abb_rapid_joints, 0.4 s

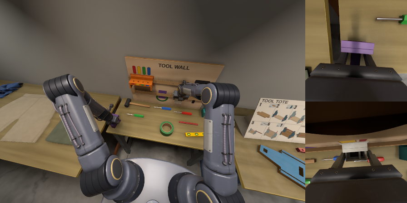R joints -20 58 -17 73 -19 30 24, 668 -106 904, 42 0 -91, -1 -100 0, 68. L joints 23 41 -16 110 30 7 -69, 423 398 786, 26 -2 -97, -8 -100 0, 48. Torso joints 538. Base. Camera 50 15 1548, 64 11 -76, 17 -99 0
T_ROB_R: MoveAbsJ [-20.1,57.8,-16.9,73.4,-18.7,30.4,24.1], vmax, fine, tool0;
T_ROB_R: g_MoveTo 67.9;
T_ROB_L: MoveAbsJ [23.1,41.2,-16.1,110.3,29.5,7.2,-69.1], vmax, fine, tool0;
T_ROB_L: g_MoveTo 47.6;
Set_torso [537.7];
Set_base [0.0,0.0,0.0];

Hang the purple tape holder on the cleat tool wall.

T_ROB_R: MoveAbsJ [-20.6,56.7,-17.0,74.2,-18.7,30.7,24.1], vmax, fine, tool0;
Set_base [-0.2,-0.1,0.0];
